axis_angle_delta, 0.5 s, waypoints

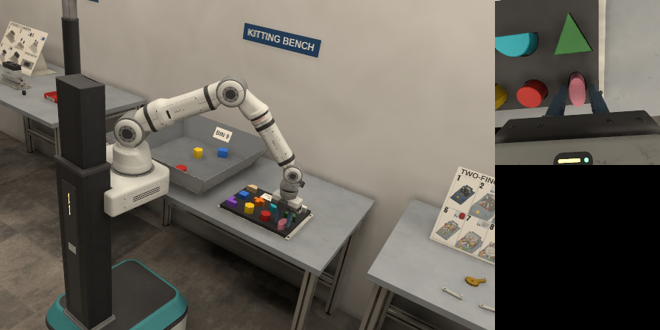R 375 -518 45, 0 0 -100, 8 -100 0, 37. Base. Camera -869 -1147 945, 75 50 -44, 60 -79 13

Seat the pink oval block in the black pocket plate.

position: 0.0 -0.1 8.7; rotation: -0.56 -0.83 0.01 0.5; gripper: 6.5
base: 0.0 0.0 0.0
